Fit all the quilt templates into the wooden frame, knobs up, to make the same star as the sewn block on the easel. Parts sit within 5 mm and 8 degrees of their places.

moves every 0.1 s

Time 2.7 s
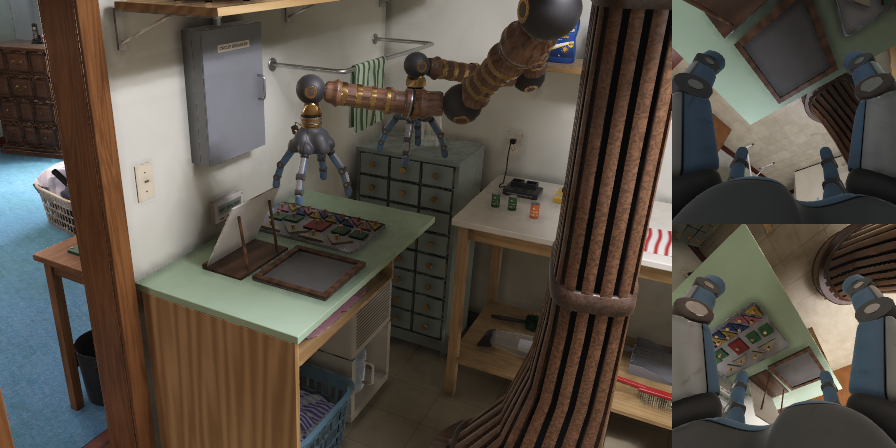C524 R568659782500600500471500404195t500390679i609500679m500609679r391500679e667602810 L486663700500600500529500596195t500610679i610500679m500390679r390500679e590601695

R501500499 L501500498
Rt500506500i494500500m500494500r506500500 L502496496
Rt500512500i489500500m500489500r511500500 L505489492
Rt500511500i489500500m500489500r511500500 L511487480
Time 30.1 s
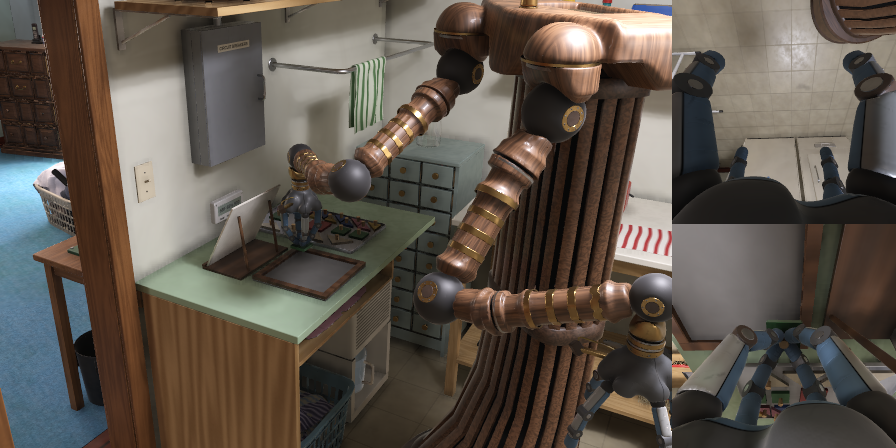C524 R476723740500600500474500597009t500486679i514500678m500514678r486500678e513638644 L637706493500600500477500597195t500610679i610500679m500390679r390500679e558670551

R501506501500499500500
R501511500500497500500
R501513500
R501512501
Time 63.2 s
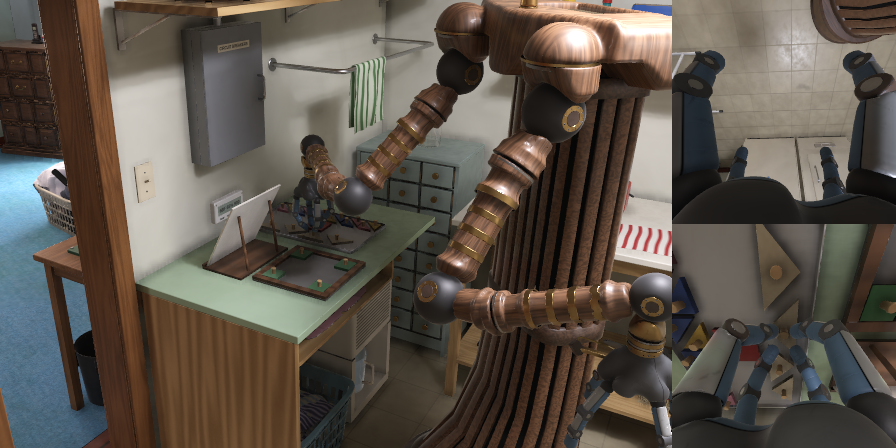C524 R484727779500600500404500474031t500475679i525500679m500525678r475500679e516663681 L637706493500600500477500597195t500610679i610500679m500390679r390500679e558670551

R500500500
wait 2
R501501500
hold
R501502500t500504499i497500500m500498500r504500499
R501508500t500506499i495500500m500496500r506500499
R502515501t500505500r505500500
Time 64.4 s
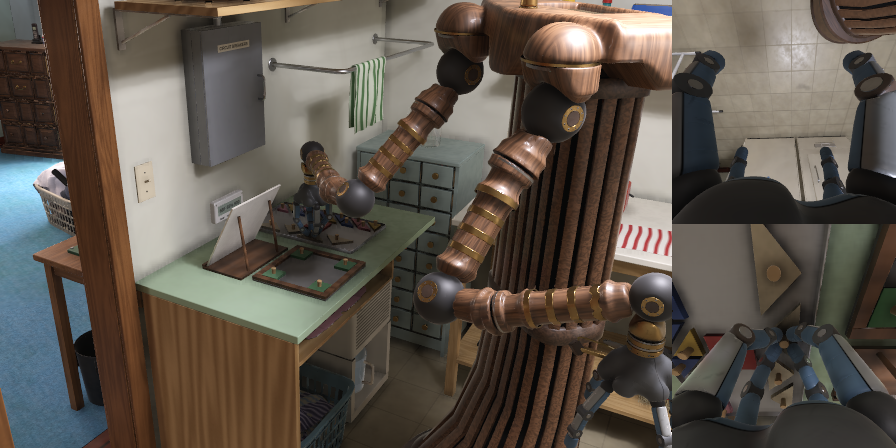C524 R484732779500600500404500474015t500484679i517500679m500519679r484500679e518665681 L637706493500600500477500597195t500610679i610500679m500390679r390500679e558670551

Rt500505500i494500500m500495500r505500500
Rt500501500i499500499m500495500r501500499
Rt500502498i495500497m500496498r505500497
R501500501t500505496i490500494m500492495r510500494
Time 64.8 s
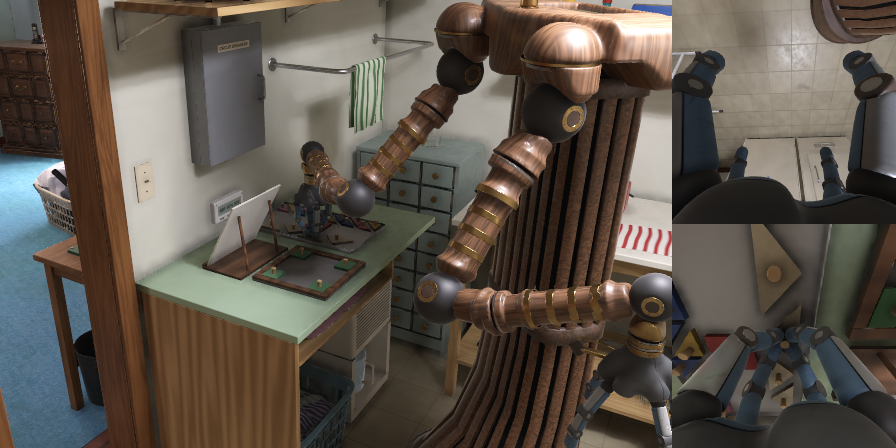C524 R485732779500600500404500474011t500486679i516500680m500517680r485500679e518665681 L637706493500600500477500597195t500610679i610500679m500390679r390500679e558670551

R501492500t500509495i486500493m500489493r514500493
R501483499t500508496i487500493r513500493
R500477495e493493494
R500475488e494492488
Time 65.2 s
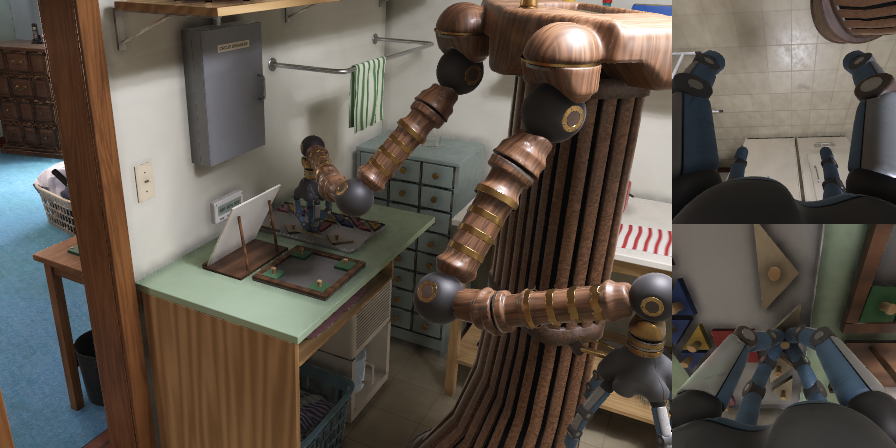C524 R485726779500600500403500474009t500487678i514500679m500516679r486500679e517663680 L637706493500600500477500597195t500610679i610500679m500390679r390500679e558670551

R499484471e504495475
R498495454e515498462
R496500442e521497453
R494501437499499500500e523494450
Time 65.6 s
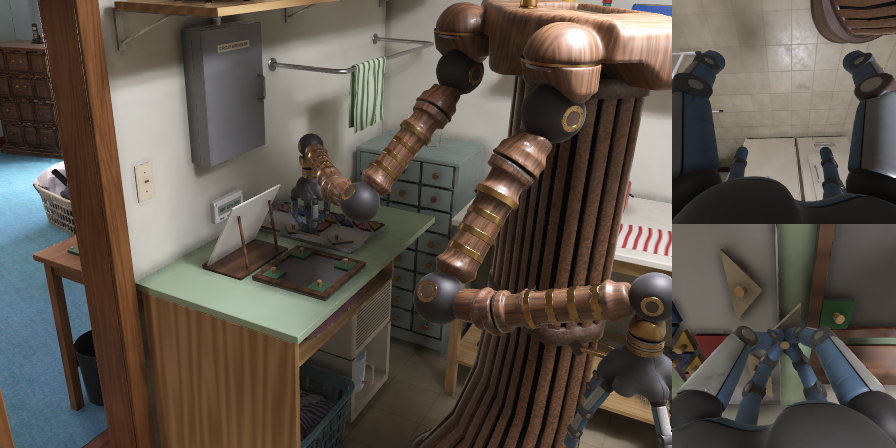C524 R483721760499600501403500474009t500487678i514500679m500516679r486500679e522662664 L637706493500600500477500597195t500610679i610500679m500390679r390500679e558670551

R493501435e524491451
R493501435e525488453
R492501435e525486455
R491501435e525484458
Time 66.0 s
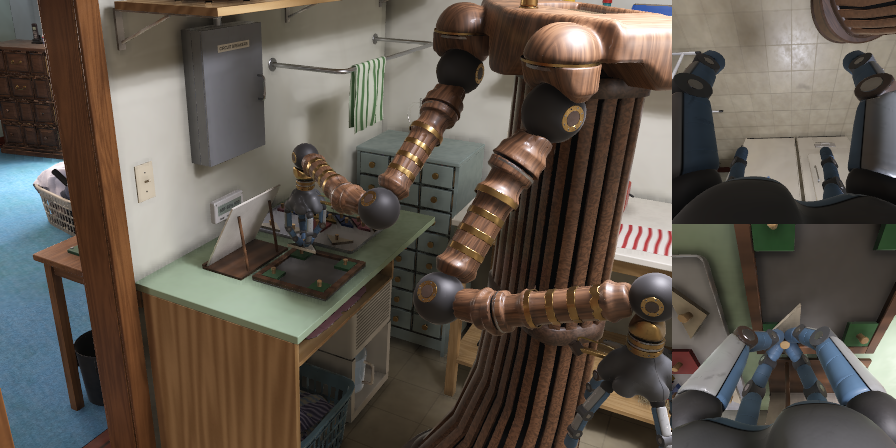C524 R480721735499600500404499473009t500487678i514500679m500516679r486500679e533657643 L637706493500600500477500597195t500610679i610500679m500390679r390500679e558670551

R491501436e525483461
R491501437500499499500e525483465
R493502441e524484470
R494503449
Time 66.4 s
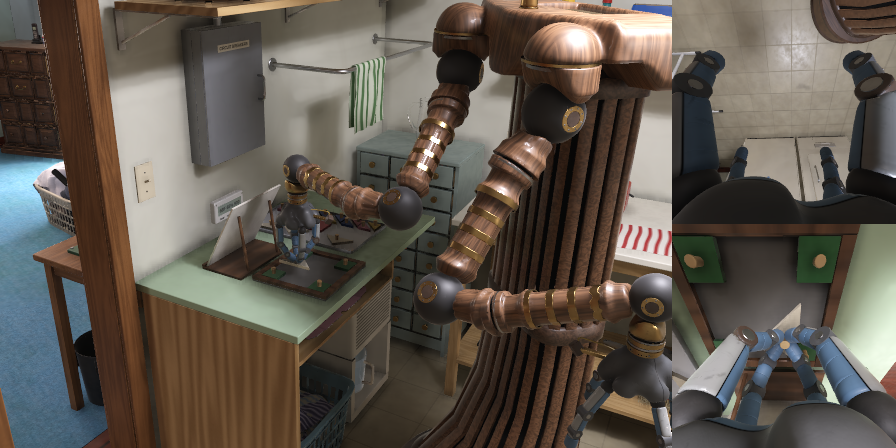C524 R475722704500600501404500472009t500487678i514500679m500516679r486500679e545650627 L637706493500600500477500597195t500610679i610500679m500390679r390500679e558670551

R496504466499500500500
R498505483
R500504495
R500502499
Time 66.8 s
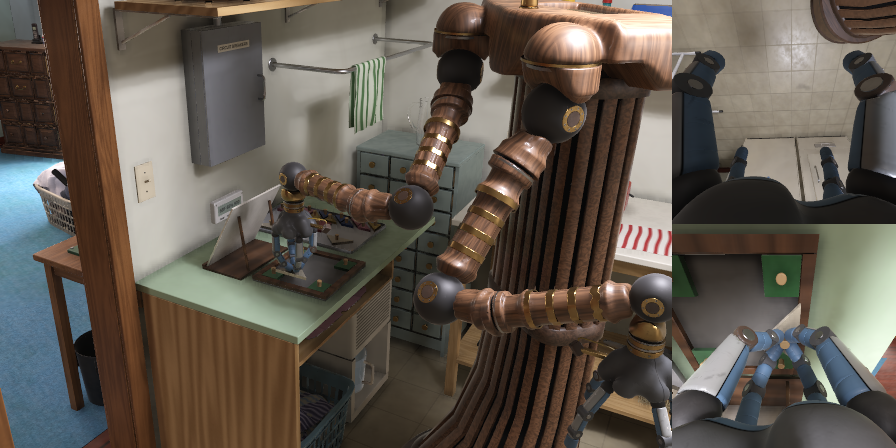C524 R474723694500600501404500472009t500487678i514500679m500516679r486500679e550648623 L637706493500600500477500597195t500610679i610500679m500390679r390500679e558670551

hold
hold
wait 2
R501501502
hold
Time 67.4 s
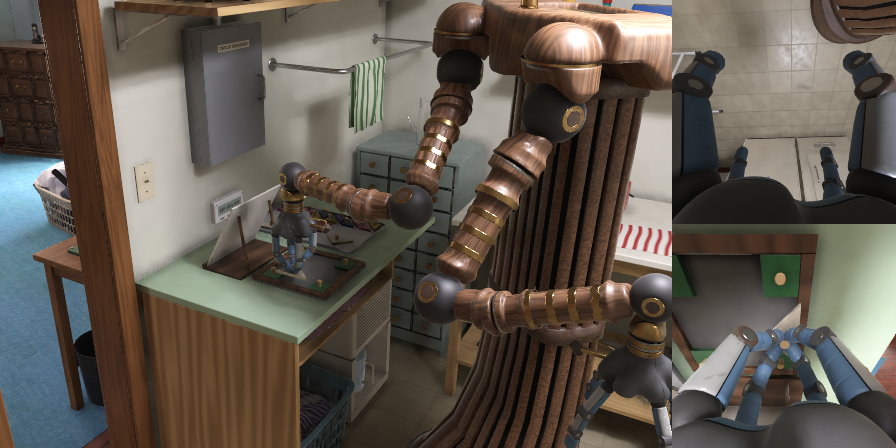C524 R473723693500600500404500472009t500487678i514500679m500516679r486500679e549648623 L637706493500600500477500597195t500610679i610500679m500390679r390500679e558670551

R501501502
hold
hold
hold
R502506502
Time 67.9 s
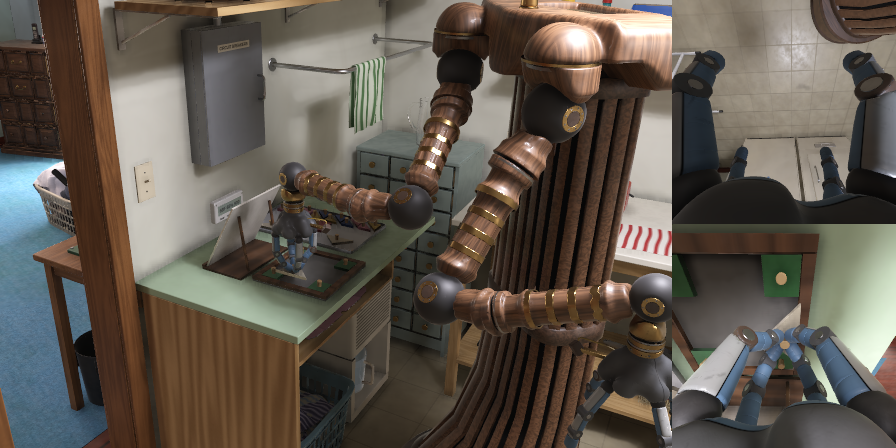C524 R474723694500600500404500472009t500487678i514500679m500516679r486500679e549648623 L637706493500600500477500597195t500610679i610500679m500390679r390500679e558670551

R502511502
R502513501500501500500i488499493m499489493
R501512501
R501510501
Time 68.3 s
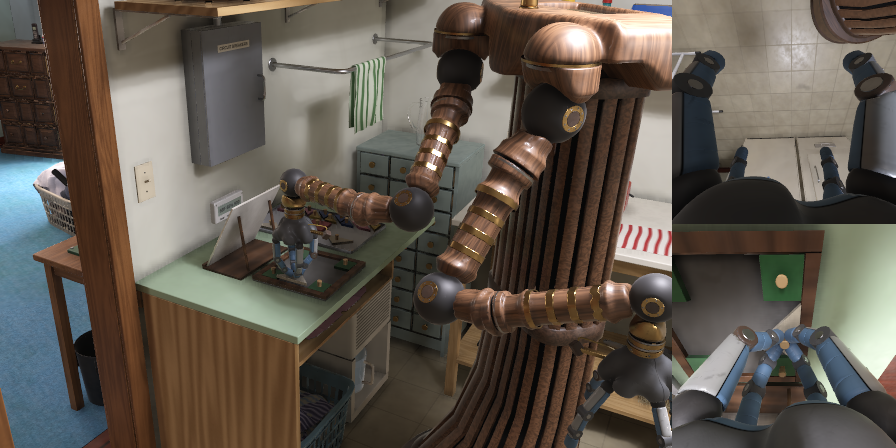C524 R474728694500600500404500473009t500487678i514500679m500516678r486500679e550650624 L637706493500600500477500597195t500610679i610500679m500390679r390500679e558670551

R501508501
R501507501
R500506501
R500504501
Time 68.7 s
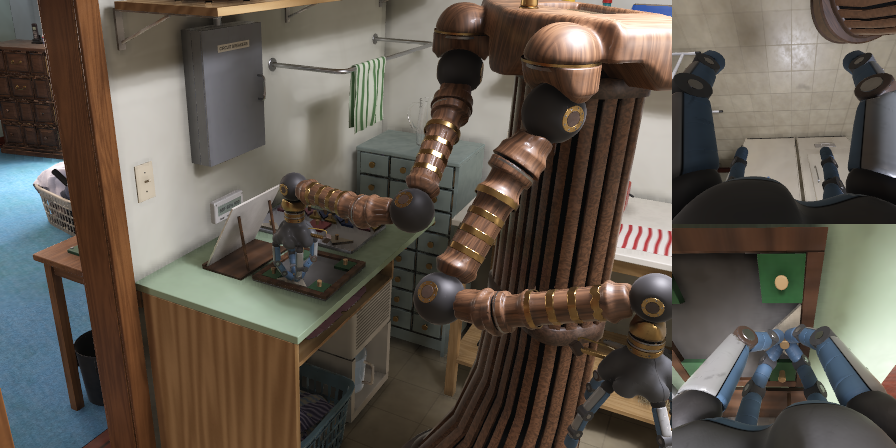C524 R474731694500600500404500473009t500487678i514500679m500516678r486500679e551651625 L637706493500600500477500597195t500610679i610500679m500390679r390500679e558670551

R500503501
hold
R501501501
R501501501
hold
Rt500505497i491500495m500492495r509499495
R501500501t500502499i497500499m500497499r503500499
Rt500499500i501500500m500501500r499500500
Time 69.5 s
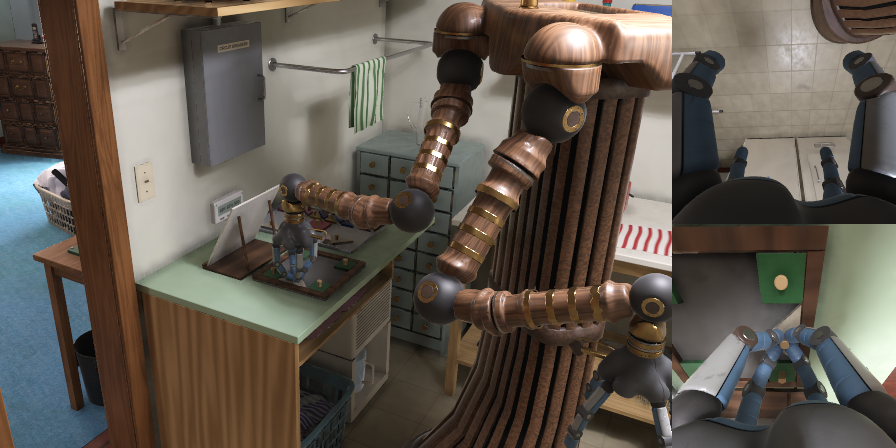C524 R474731694500600500404500473010t500487678i514500679m500516678r486500679e551651625 L637706493500600500477500597195t500610679i610500679m500390679r390500679e558670551

R501499501t500499500i501500500m500501500r499500500
Rt500498500i502500500m500502500r498500500
Rt500498500i502500500r498500500
R500500501t500494500i506500500m500505500r494500500
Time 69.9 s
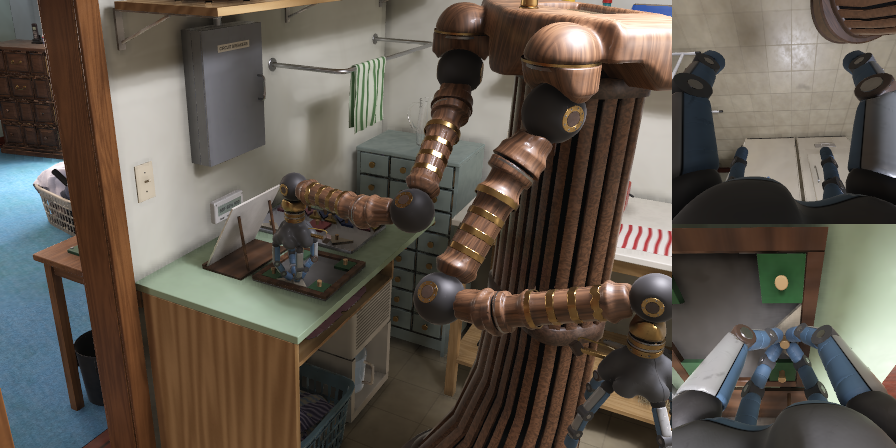C524 R474731694500600500404500473015t500484679i517500679m500519679r483500679e551651625 L637706493500600500477500597195t500610679i610500679m500390679r390500679e558670551

Rt500491500i508500500m500508500r491500500
R501499501m500506500
R501495501m500503500e497495497
R501490501
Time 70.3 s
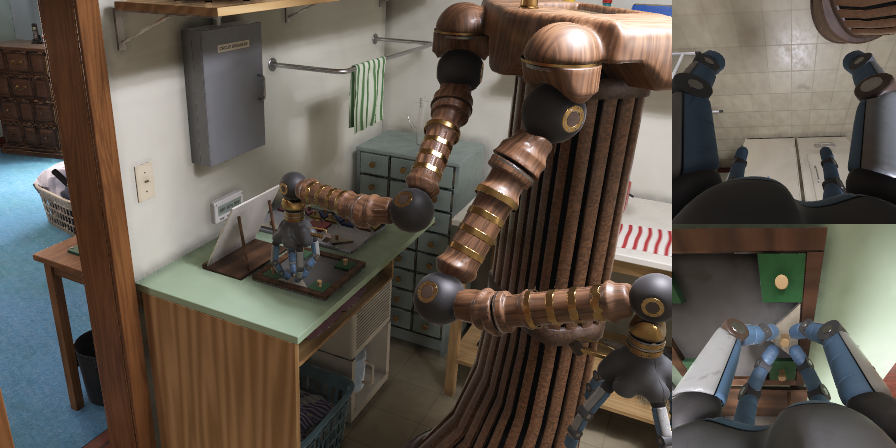C524 R474730694500600500404500473030t500476679i524500679m500525679r475500679e550650624 L637706493500600500477500597195t500610679i610500679m500390679r390500679e558670551

R503485505
R506484513
R512490529
R517497544
